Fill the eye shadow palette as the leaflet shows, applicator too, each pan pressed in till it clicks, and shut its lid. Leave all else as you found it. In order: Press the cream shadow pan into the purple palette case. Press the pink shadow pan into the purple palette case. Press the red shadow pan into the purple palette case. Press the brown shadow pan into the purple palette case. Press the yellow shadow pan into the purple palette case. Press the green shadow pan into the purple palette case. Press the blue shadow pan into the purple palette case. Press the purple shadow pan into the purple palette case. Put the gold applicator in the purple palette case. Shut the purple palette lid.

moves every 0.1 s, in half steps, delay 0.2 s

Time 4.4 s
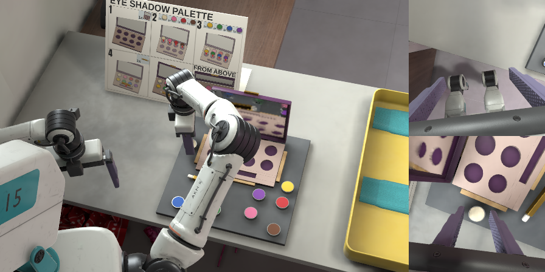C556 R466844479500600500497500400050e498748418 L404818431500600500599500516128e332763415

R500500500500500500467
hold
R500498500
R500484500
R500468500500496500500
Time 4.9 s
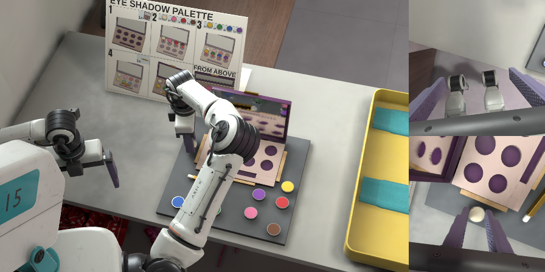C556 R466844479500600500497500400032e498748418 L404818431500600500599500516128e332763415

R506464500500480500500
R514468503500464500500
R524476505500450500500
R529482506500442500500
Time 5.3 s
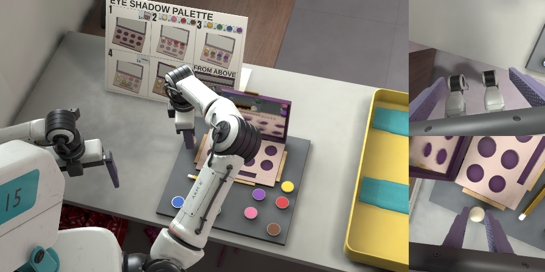C556 R466839479500600500504500400033e498746416 L404818431500600500599500516128e332763415

R534490504500438500500
R536496507499438499500
R536498507499438499500
R536502507500438500500
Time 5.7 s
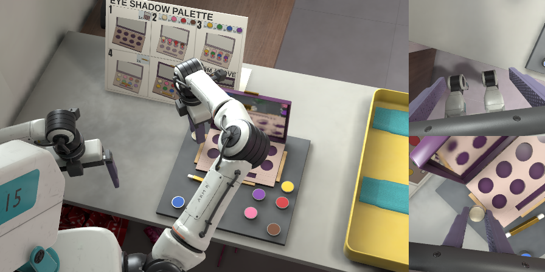C556 R472835480500600500546500411032e503748414 L404818431500600500599500516128e332763415

R536504507500438500500
R535508506499440499500
R525518504501446499500
R517524504501456499500
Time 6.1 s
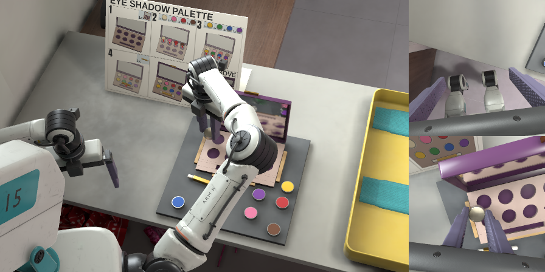C556 R480835482500600500578500437032e507751413 L404818431500600500599500516128e332763415

R508516503500474500500
hold
hold
hold
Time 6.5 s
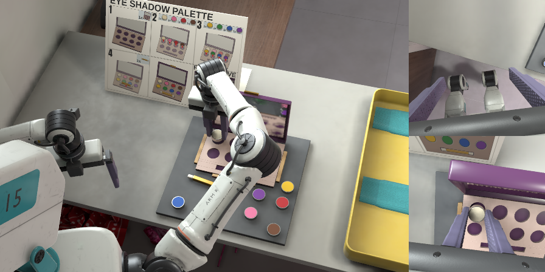C556 R485839483500600500596500470032e508754413 L404818431500600500599500516128e332763415

hold
R501508499
R501514499
R500518500
R501516501
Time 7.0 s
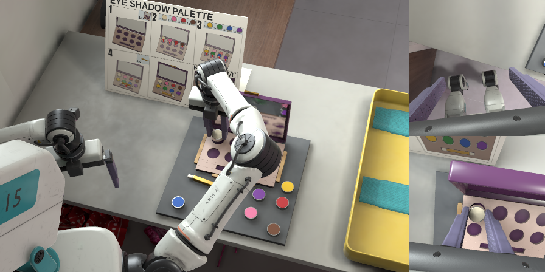C556 R485839483500600500596500472032e508755413 L404818431500600500599500516128e332763415

R500518500
R500518500
R500522500
R500528500e504516504
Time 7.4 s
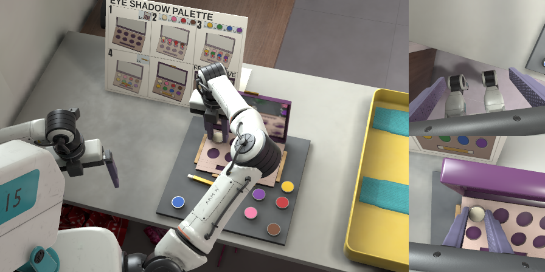C556 R485843483500600500596500472032e508756414 L404818431500600500599500516128e332763415

R500528500
hold
hold
R501512499
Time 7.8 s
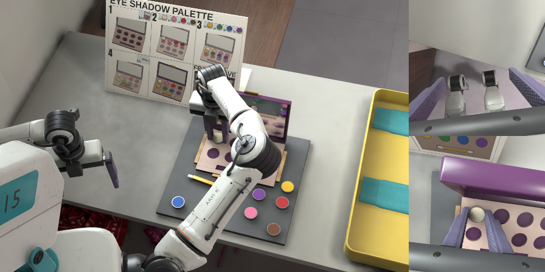C556 R485843483500600501596500471032e509757414 L404818430500600500599500516128e332763415

R500502497499500501510
R499500499499500501509
hold
hold
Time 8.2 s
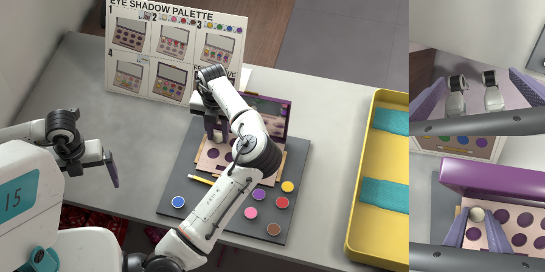C556 R485843483500600500596500471032e509757414 L404818431500600500599500516128e332763415

R500496500
R501478499
R505460490500500500509
R515460457
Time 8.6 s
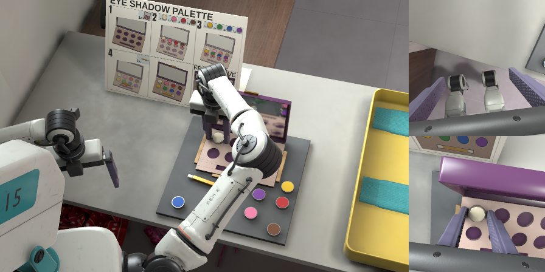C556 R485843482500600500596500471041e509757414 L404818431500600500599500516128e332763415

R528472421
R537486404
R536496400
R535502398e568558411
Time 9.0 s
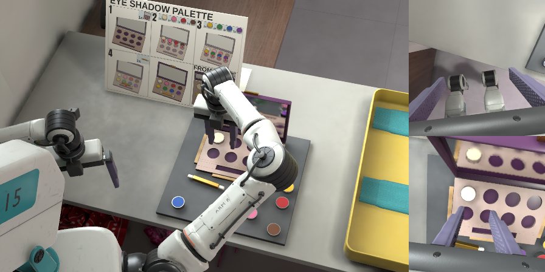C556 R489835471500600501596500471050e516754405 L404818431500600500599500516128e332763415

R537502398e562586411
R537502398e551616416
R533502402
R528504418
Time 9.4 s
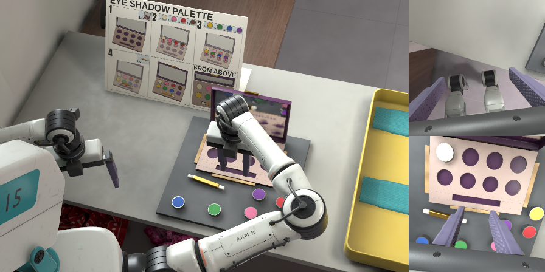C556 R497835448499600501596501472050e532767384 L404818431500600500599500516128e332763415

R523504433
R521504440e496560460
R519510447e499528455
R516522458e498520462
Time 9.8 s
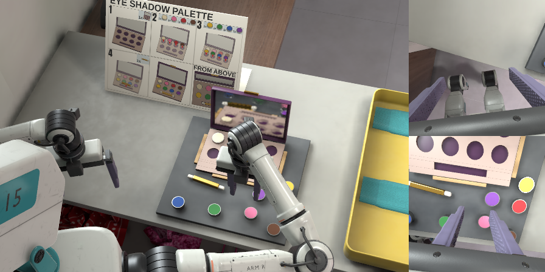C556 R502835433499600501596501472050e535797371 L404818431500600500599500516128e332763415

R510522475e499516472
R505512490
R501502499499500499500
R500500500
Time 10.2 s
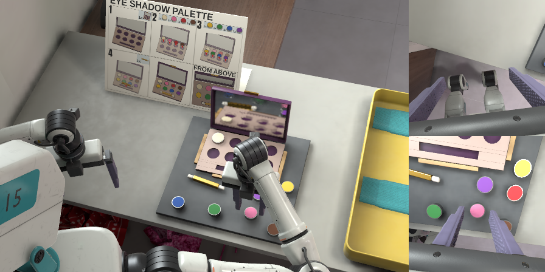C556 R506839424499600500596501472050e535803362 L404818431500600500599500516128e332763415

hold
R500508500
R500522497e502494485
R500528497e502492482
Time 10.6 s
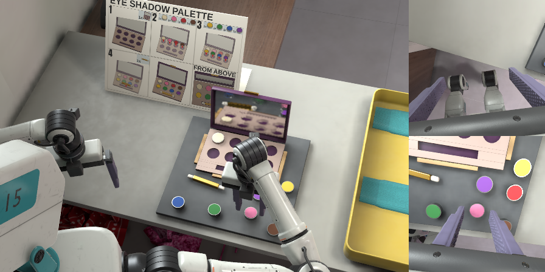C556 R506839424500600500596500472050e535803362 L404818431500600500599500516128e332763415

R500522500e502496487
R501514501e502498490
R500506500
hold
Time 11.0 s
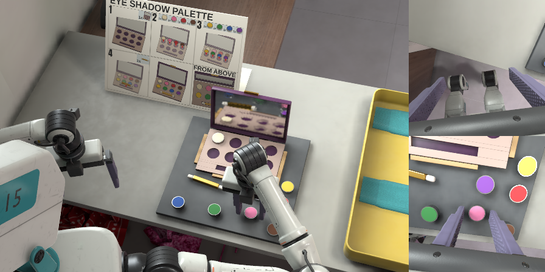C556 R506844424500600500596500472050e535802360 L404818431500600500599500516128e332763415

hold
R500500500500500500460
R500500500500500500460
R500500500500500500460
hold
R500500500500500500466
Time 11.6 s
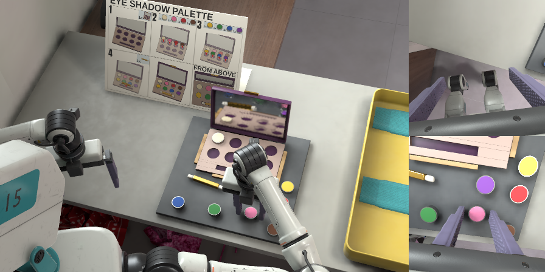C556 R506845424500600500596500472042e535802359 L404818431500600500599500516128e332763415

hold
R500488500
R500468500e504484507
R498458521e509458524
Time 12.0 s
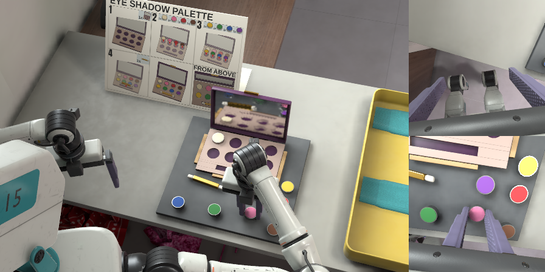C556 R506844424500600500596500472032e535802359 L404818431500600500599500516128e332763415

R492458553
R488468579
R486484591
R484496596
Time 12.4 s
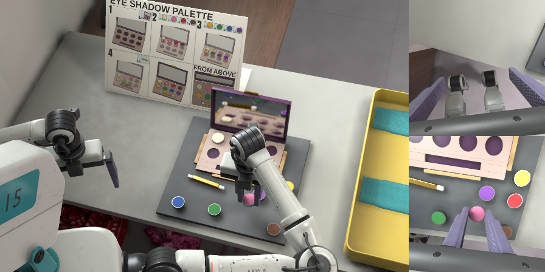C556 R505836432500600499596500472032e537793366 L404818431500600500599500516128e332763415

R484500598
R485500600
R486500597
R486502597
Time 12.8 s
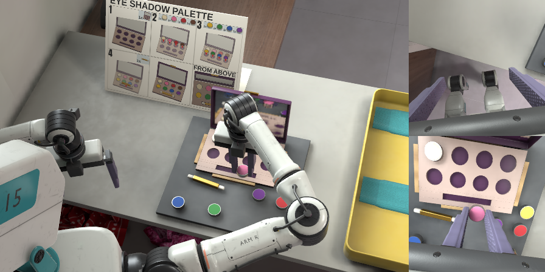C556 R501834453500600499596499471032e533774383 L404818431499600500599501516128e332763415

R484506598
R488514582e447470564
R493524552e464484541
R500522524e484494518
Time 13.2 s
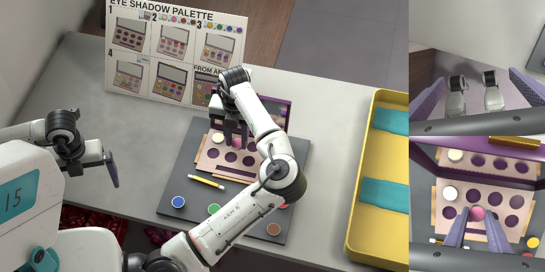C556 R498835474500600499596500471032e522762402 L404818431499600500599500516128e332763415

R501512507
hold
R500500500
hold
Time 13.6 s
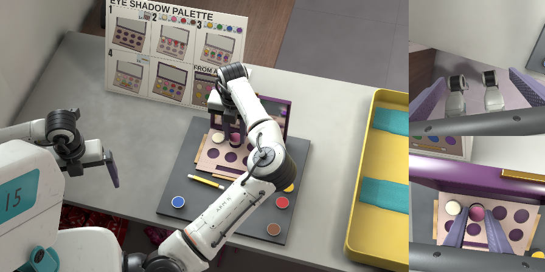C556 R497839479500600500596500471032e516759408 L404818431499600500599500516128e332763415

R500506500
R500512497
R500516497
R501518499
R500518500e496498504
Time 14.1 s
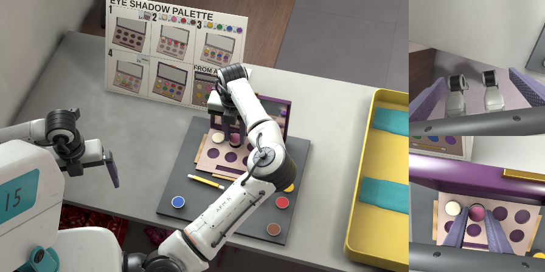C556 R497840479500600500596500471032e517760408 L404818431500600500599500516128e332763415

R500518500e494492503
R500518500e494496505
R500526500
R501528499
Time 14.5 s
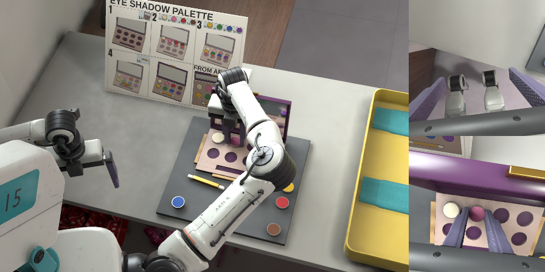C556 R497843479500600500596500471032e516759408 L404818431500600500599500516128e332763415

R501526499
hold
hold
R501512499
